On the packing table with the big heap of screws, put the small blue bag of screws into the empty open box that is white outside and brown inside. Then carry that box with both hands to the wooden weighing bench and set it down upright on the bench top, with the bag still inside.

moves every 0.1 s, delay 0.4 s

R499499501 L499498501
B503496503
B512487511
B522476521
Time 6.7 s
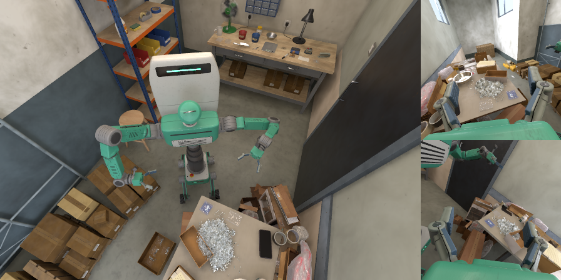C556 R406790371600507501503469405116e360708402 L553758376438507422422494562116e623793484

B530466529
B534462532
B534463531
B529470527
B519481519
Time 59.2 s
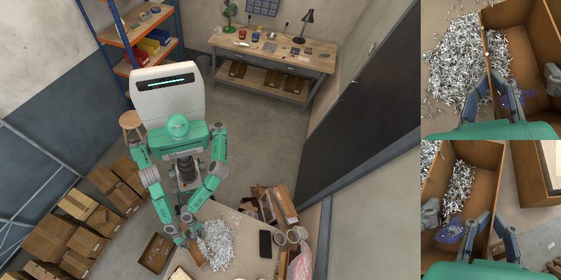C556 R457840277536579451419499441004e415730354 L479840292536579450420500441004e509749370

R496456523500503499500 L497455520500503500500
R495458529499504499500 L496458525500504500500
R494462532499504499500 L495462528500504500500
R495470529499503500500 L496469525500503500500
R496479521500502500500 L497477519500502500500
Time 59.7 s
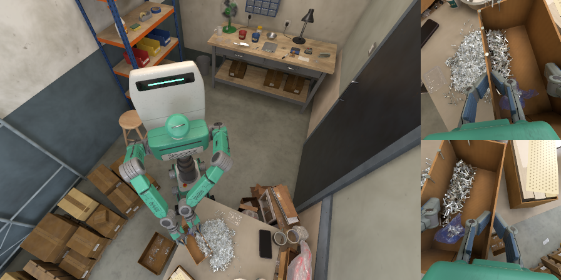C556 R455817282535579450418499443004e397715357 L478817296535579450418500442004e513734376

R498490511 L498488509
R500496503500501499500 L500495502500501500500
hold
hold
hold
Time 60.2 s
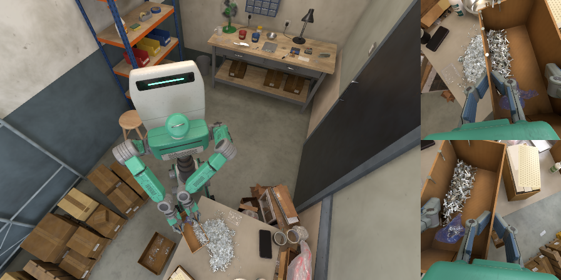C556 R452800296531579447415499448004e393700373 L476800309532579447415500447004e518720385

hold
hold
hold
hold
hold
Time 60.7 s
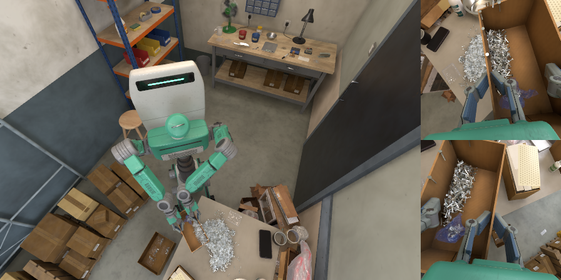C556 R452799297531579447414500448004e392700373 L476799309532579447414500448004e519719385

hold
hold
hold
hold
hold
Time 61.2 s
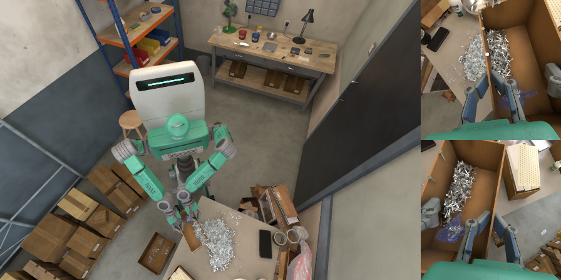C556 R452799297531579447414500449004e392700373 L476799309532579447414500448004e519719385

hold
hold
hold
hold
hold
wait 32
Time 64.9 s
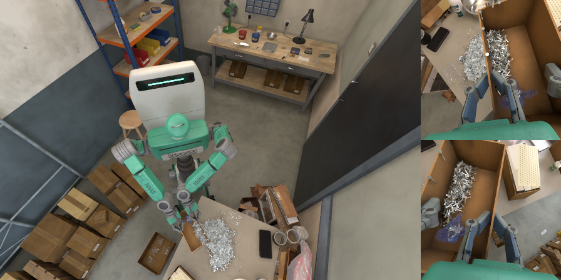C556 R452799297531579447414500449004e392700373 L476799309532579447414500448004e519719385

hold
hold
hold
hold
hold
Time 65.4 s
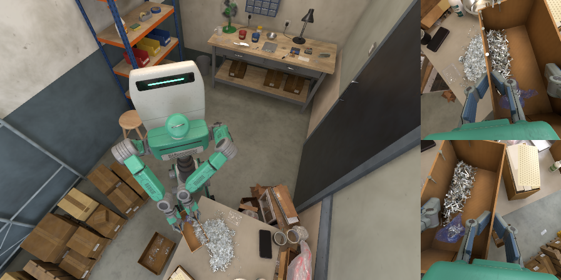C556 R452799297531579447414500449004e392700373 L476799309532579447414500448004e519719385

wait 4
B499501501
B496504504
B492509509
B488515514
R504497504 B484521519
L504497503 B480526524
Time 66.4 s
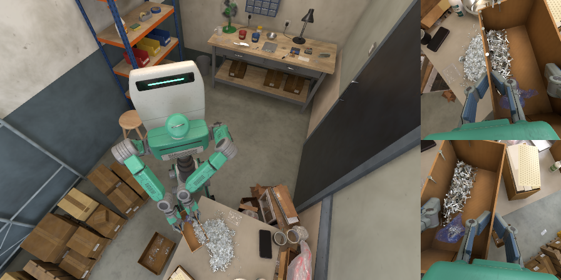C556 R452799297532579448414500448004e392700374 L476799310532579447415500448004e519719385

B476530528
L501497503 B473533532
B469536536
B466540539
B463544542
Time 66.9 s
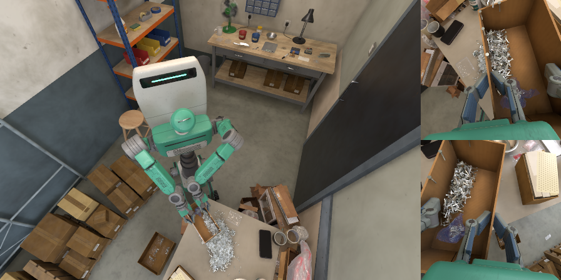C556 R471799309535579450418500442004e404700380 L494799323536579450418500442004e530719400

B461547545
B458550548
B456551550
B455553552
B454554553
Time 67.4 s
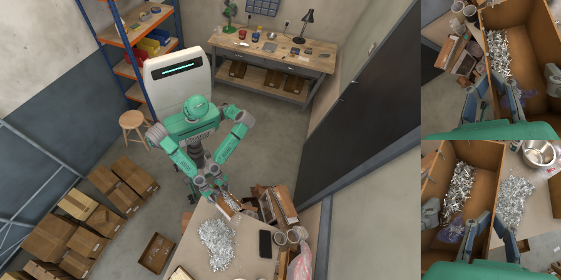C556 R506799338542579456428500431004e429700398 L527799356543579456428500431004e550719435

B453554553
B453554553
L498497501 B454554553
B454554552
B455552551
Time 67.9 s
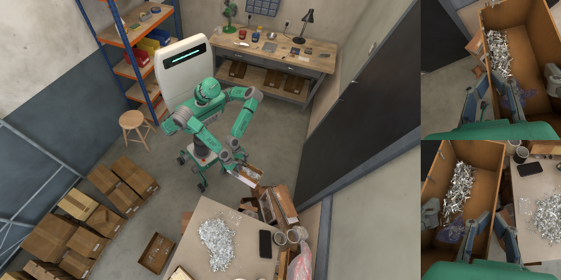C556 R547799385550579465443500418004e458700428 L563799406551579465443500418004e570719488

B457550549
B459548547
B461547545
B464543542
B467540539
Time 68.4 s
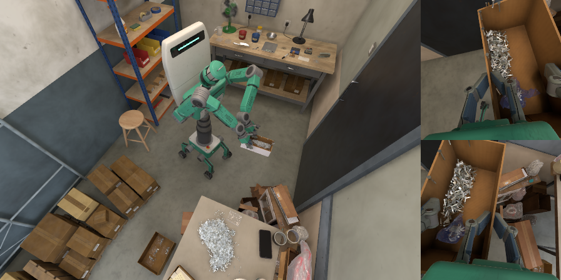C556 R577799440556579475460500408004e482700464 L589799464557579476460500408004e580719545

B470536535
B473533531
B477528527
B481523523
B485519518
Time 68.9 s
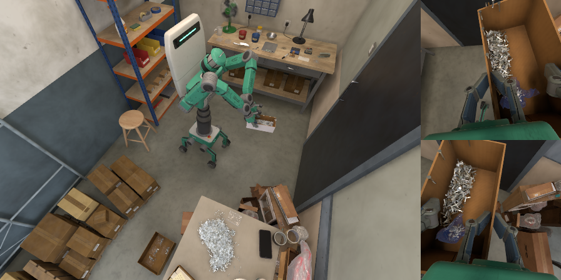C556 R594799488559579484475499403004e496700498 L602799514560579485476500403004e579719594

B489514513
B493509508
B497504504
B502502504
B508502508
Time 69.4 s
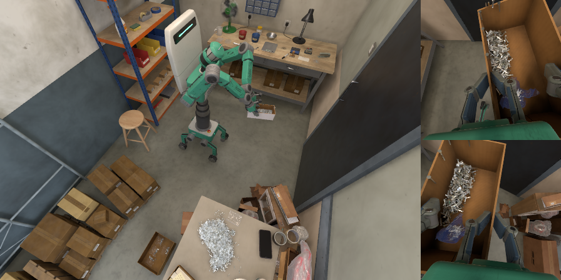C556 R599799516560579490484500401004e502700518 L605799542561579490484500401004e575719622

B514505515
B520508522
B526510529
B531512535
B536515541
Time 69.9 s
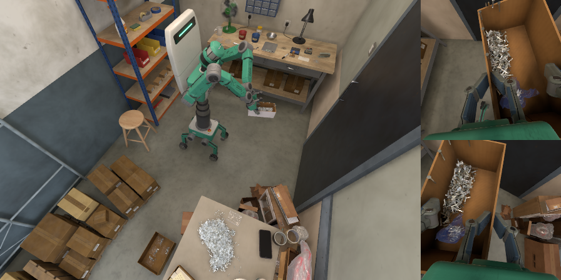C556 R603799520561579492487500401004e505700521 L608799546561579492487500401004e575719627

B541517547
B546518552
B550520556
B553522561
B556524565
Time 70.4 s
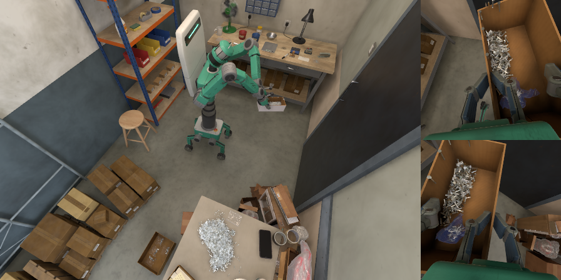C556 R631799537561579500500500400004e531700525 L632799564562579501500500400004e588719638

B559526569
B562527571
B564527573
B565528575
B565529576
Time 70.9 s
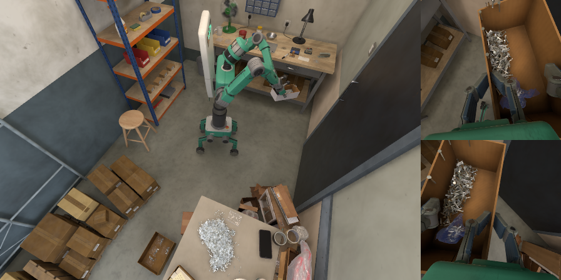C556 R674799573560579514523500403004e578700539 L669799600560579515523500403004e608719662

B566529577
B566529577
B565529576
B564528574
B562527571
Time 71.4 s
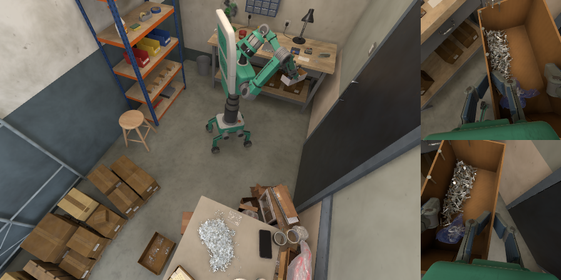C556 R714799632553579530550500413004e631700570 L702799656553579531550500413004e626719697

B560526569
B557525566
B554523563
B551521558
B546519553
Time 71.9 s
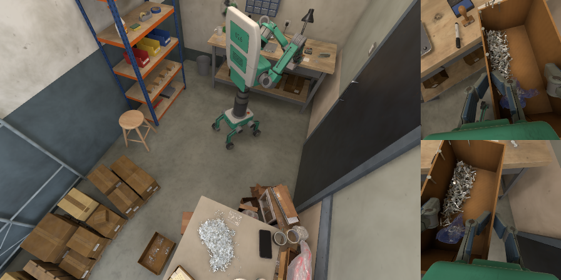C556 R736799699542579544572500431004e674700617 L717799719542579545572500431004e632719737

B542517548
B537515543
B532513537
B527511530
B521508524
